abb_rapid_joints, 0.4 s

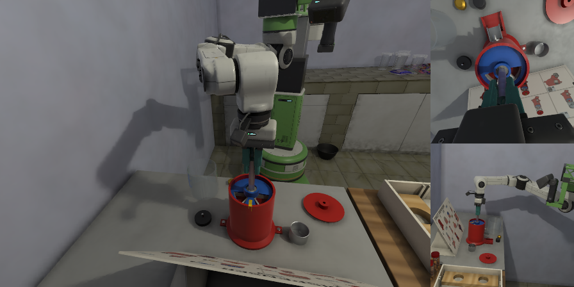R joints 24 99 -98 60 -78 88 23, 932 101 233, 0 0 -100, -22 98 0, 15. Torso joints 407. Base. Camera 1301 224 536, -73 -45 -51, -48 87 -7
MoveAbsJ [23.7,99.3,-98.2,60.1,-77.8,87.7,22.9], vmax, fine, tool0;
g_MoveTo 15.0;
Set_torso [407.4];
Set_base [0.0,0.0,0.0];

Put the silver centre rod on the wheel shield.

MoveAbsJ [23.2,99.9,-99.5,59.5,-76.8,87.5,75.2], vmax, fine, tool0;
g_MoveTo 9.4;
Set_base [0.0,-0.1,0.0];
